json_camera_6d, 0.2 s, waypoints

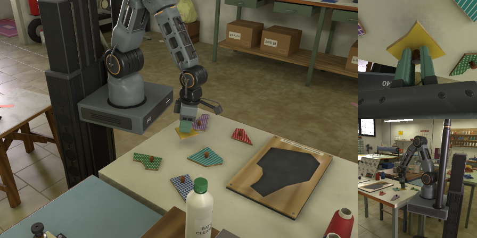R 22 28 1180, -14 86 49, -4 49 -87, 13. Base. Camera 677, 1 -87 -50
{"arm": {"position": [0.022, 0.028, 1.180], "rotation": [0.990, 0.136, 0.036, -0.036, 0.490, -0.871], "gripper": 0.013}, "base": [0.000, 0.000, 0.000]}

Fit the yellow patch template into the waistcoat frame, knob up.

{"arm": {"position": [0.055, 0.035, 1.142], "rotation": [0.965, 0.014, 0.263, 0.224, 0.481, -0.847], "gripper": 0.000}, "base": [0.000, 0.000, 0.000]}
